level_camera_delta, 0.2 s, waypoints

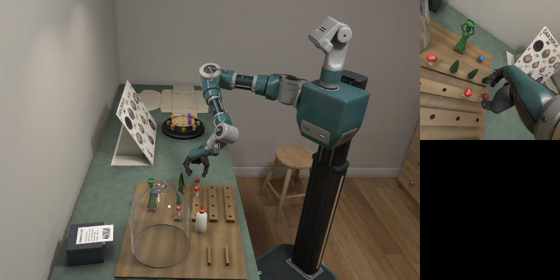R -5 853 1251, 0 100 1, -97 0 23, 41, tips 15 19 124, 24 75 125, 7 75 125, -10 40 66, -21 39 59. Base. Camera 965, 3 49 87, 100 -6 0

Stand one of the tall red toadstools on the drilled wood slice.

R504514466499499500499t500500500i500500500m500500500r500500500l500500500 B500500500
